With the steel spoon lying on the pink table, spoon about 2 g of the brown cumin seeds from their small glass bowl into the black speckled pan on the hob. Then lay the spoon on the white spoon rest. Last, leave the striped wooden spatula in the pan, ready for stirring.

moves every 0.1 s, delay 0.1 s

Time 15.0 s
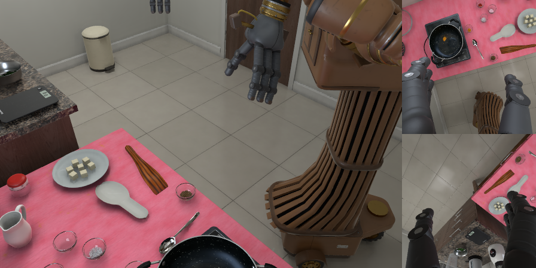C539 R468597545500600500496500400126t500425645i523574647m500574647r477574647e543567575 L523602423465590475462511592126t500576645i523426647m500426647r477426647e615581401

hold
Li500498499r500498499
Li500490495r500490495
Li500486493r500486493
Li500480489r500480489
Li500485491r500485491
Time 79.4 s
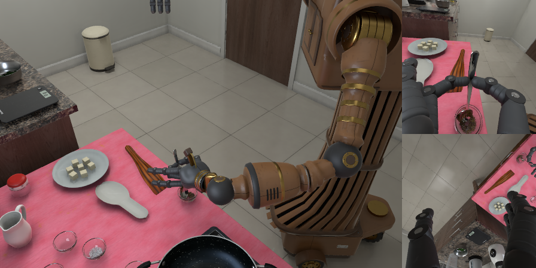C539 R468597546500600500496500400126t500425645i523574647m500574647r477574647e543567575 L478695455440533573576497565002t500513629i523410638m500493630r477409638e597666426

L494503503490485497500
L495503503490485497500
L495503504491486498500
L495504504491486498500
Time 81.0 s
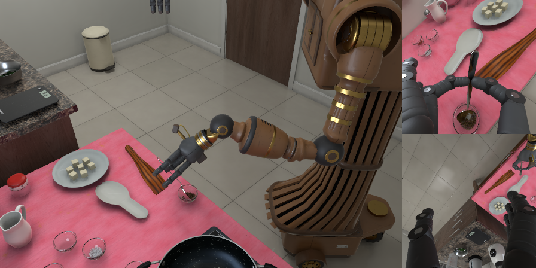C539 R468597546500600500496500400126t500425645i523574647m500574647r477574647e543567575 L468704457424562478506539592002t500513629i523410638m500493630r477409638e595688463

L488510498499490486500
L490508496503492486500
L493506495506493488500
L497503495510497491500
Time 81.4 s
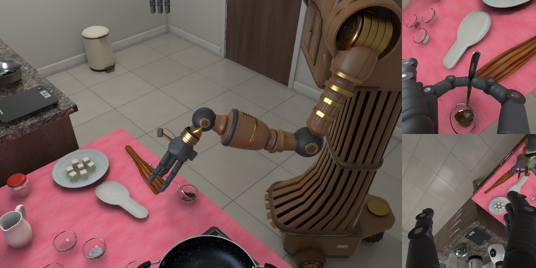C539 R468597546500600500496500400126t500425645i523574647m500574647r477574647e543567575 L464708456439575472502536593002t500513629i523410638m500493630r477409638e584686469

L500499496514500494500
L500497496515501495500
L498498497514502495500
L497498498513504494500
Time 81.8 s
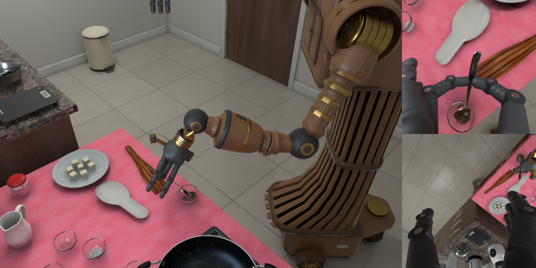C539 R468597545500600500496500400126t500425645i523574647m500574647r477574647e543567575 L463708454448585490504514599002t500513629i523410638m500493630r477409638e576680460

L497499499513505493500
L497501500511507491500
L498504502509508489500
L498505503507508488500
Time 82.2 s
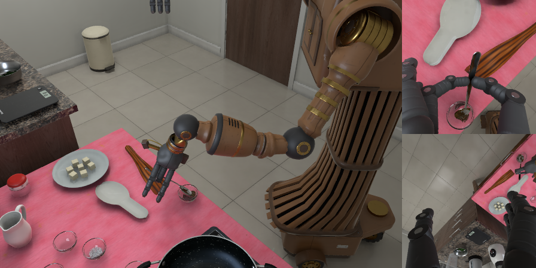C539 R468597546500600500496500400126t500425645i523574647m500574647r477574647e543567575 L462709455460591509515496599002t500513629i523410638m500493630r477409638e569674455

L498505504506509488500
L496504506502510488500
L495504506498510488500
L495505508495510488500
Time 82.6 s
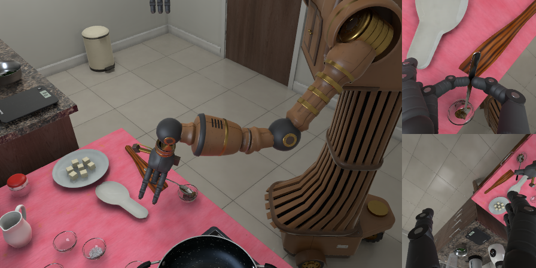C539 R468597546500600500496500400126t500425645i523574647m500574647r477574647e543567575 L461711457477596517526489596002t500513629i523410638m500493630r477409638e561668457

L496504509494511489500
L497501512493513490500
L498499513492513491500
L501500514492513492500
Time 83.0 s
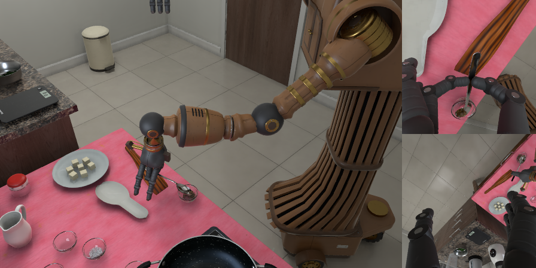C539 R468597546500600500496500400126t500425645i523574647m500574647r477574647e543567575 L460713462497600509543493590002t500513629i523410638m500493630r477409638e546658468

L504502513493512493500
L503501508496507496500
hold
L501499499499501500500
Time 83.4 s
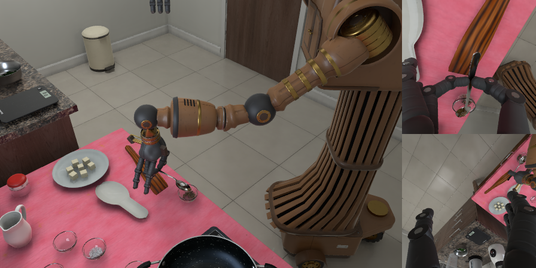C539 R468597546500600500496500400126t500425645i523574647m500574647r477574647e543567575 L461714466505600503553495585002t500513629i523410638m500493630r477409638e543656473

hold
hold
hold
hold
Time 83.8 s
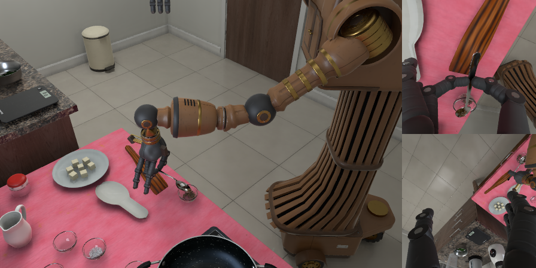C539 R468597546500600500496500400126t500425645i523574647m500574647r477574647e543567575 L461714465505600502554495584002t500513629i523410638m500493630r477409638e544656473

hold
L501498497500500498500
L502496493501500496500
L502493487501500493500t500496497m500503499
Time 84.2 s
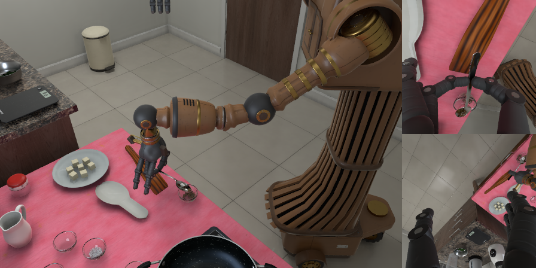C539 R468597546500600500496500400126t500425645i523574647m500574647r477574647e543567575 L461713464508600503554493584002t500513629i523410638m500493630r477409638e542654472

L504490481500500490500
L506485475501501491500
L508481470501501493500
L510477465501500495500
